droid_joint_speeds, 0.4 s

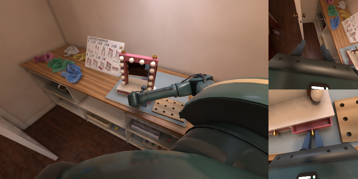R joints 47 52 -83 103 22 -87 -64, 450 -351 37, 34 -51 -79, -82 -58 2, 14. L joints 96 61 -56 124 73 -101 59, 460 272 486, 70 6 -71, 9 -100 0, 54. Torso joints 433. Base. Head -35 44. Camera 97 -47 605, 59 -41 -70, -57 -82 0

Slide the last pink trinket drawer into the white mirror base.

[0.03, 0.04, 0.03, -0.16, 0.05, 0.17, -0.13, 1.00, 0.00, 0.00, 0.00, 0.00, 0.00, 0.00, 0.00, 0.51, 0.000, 0.000, 0.000, 0.000, 0.00, 0.00]
